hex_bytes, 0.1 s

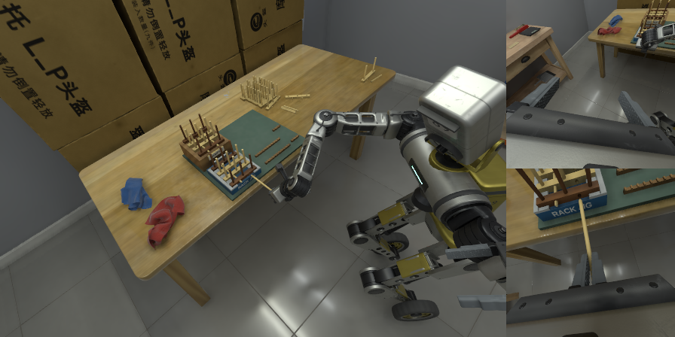R -32 860 640, -45 75 49, 74 0 67, 6. L 330 565 182, -85 50 15, 36 36 86, 110. Base. Camera 912, -10 74 67, 99 13 0

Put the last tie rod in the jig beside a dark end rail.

814801813800800800FFF800800800800800800000800800800
